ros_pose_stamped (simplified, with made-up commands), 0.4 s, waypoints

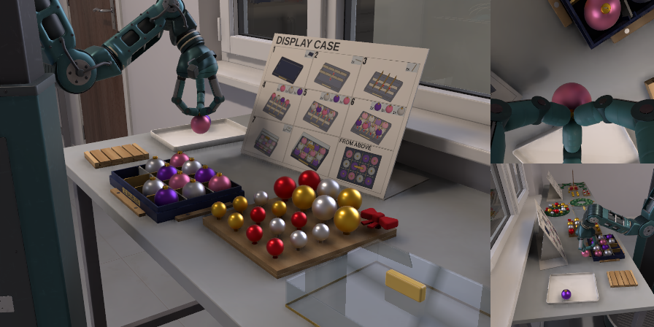R 249 -348 110, 1 0 -100, 56 83 1, 5, tips 0 -11 136, 10 6 136, -9 5 136. Base. Camera -1078 -404 449, 94 -3 -33, -4 -100 -3
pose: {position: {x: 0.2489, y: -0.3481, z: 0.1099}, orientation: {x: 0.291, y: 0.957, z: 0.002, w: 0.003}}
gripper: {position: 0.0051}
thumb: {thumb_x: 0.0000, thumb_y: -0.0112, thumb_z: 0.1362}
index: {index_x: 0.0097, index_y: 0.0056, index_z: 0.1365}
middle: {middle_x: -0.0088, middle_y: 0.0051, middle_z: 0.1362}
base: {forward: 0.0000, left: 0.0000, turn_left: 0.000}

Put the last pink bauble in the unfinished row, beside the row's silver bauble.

pose: {position: {x: 0.1235, y: -0.2765, z: 0.1095}, orientation: {x: 0.413, y: 0.911, z: 0.004, w: -0.005}}
gripper: {position: 0.0008}
thumb: {thumb_x: 0.0000, thumb_y: -0.0077, thumb_z: 0.1337}
index: {index_x: 0.0037, index_y: 0.0016, index_z: 0.1316}
middle: {middle_x: -0.0029, middle_y: 0.0011, middle_z: 0.1313}
base: {forward: 0.0000, left: 0.0001, turn_left: 0.000}
